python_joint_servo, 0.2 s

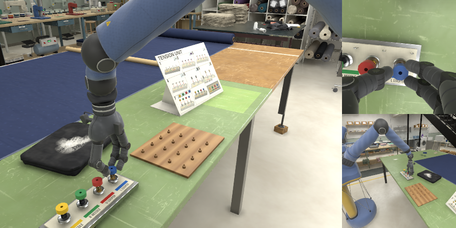R joints -40 141 9 98 -42 31 -125, 757 -552 933, 0 0 -100, -16 -99 0, 19, tips 0 -21 176, 15 20 177, -15 20 177. Torso joints 617. Base. Camera 358 16 1422, 31 -85 -43, -94 -35 0
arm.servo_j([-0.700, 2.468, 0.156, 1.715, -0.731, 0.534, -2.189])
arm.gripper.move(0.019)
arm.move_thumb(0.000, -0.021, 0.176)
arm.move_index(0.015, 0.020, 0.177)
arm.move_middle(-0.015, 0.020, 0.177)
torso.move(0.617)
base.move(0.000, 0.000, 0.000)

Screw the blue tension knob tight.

arm.servo_j([-0.721, 2.419, 0.230, 1.702, -0.815, 0.511, -1.757])
arm.gripper.move(0.004)
arm.move_thumb(0.000, -0.014, 0.174)
arm.move_index(0.015, 0.016, 0.176)
arm.move_middle(-0.015, 0.016, 0.176)
